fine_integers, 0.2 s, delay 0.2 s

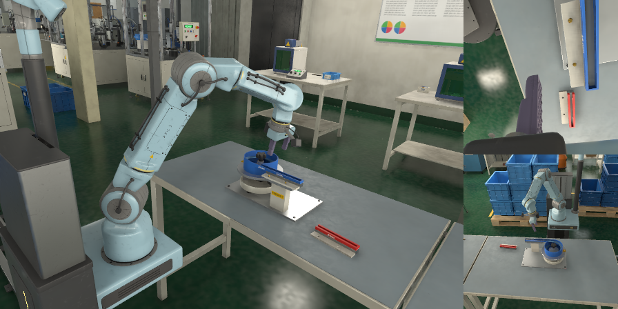R 515 -176 252, 0 21 -98, 100 0 0, 72. Base. Camera -348 -787 661, 68 63 -38, 69 -72 4
51450,-17614,25228,-21140,-21037,-2206,7174,0,0,0

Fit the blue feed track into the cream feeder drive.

51117,-17460,25525,-21102,-21009,-2177,7175,-7,21,0
